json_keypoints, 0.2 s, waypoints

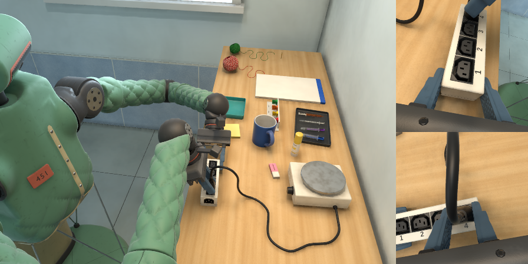R 580 157 70, 44 14 -89, 28 -96 -1, 29. L 543 270 26, 22 -76 -62, -96 -28 0, 50. Base. Camera 774 -423 780, -29 71 -64, 93 37 0
{"right": {"points": [526.2, 140.7, 175.8, 572.5, 180.8, 69.7, 586.5, 133.6, 69.4]}, "left": {"points": [516.4, 361.1, 99.7, 509.4, 260.6, 25.7, 576.4, 280.1, 25.9]}, "base": [0.0, 0.0, 0.000]}

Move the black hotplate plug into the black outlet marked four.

{"right": {"points": [526.7, 140.6, 162.6, 576.8, 166.3, 56.1, 582.5, 147.1, 56.1]}, "left": {"points": [516.5, 360.8, 98.2, 514.2, 261.7, 24.3, 571.5, 278.2, 24.3]}, "base": [-0.1, 0.0, 0.000]}
